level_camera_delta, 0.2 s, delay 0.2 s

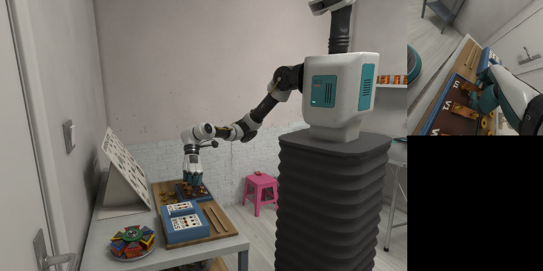R -46 438 940, -12 99 -4, 20 -2 -98, 5, tips 17 32 107, 18 59 107, 7 44 67, -10 42 59, -22 41 54. Base. Camera 493, -1 23 97, 100 3 0

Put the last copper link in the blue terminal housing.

R500508500500500500497t500501499i500497500m500500499r500500500l500500500 B500500500
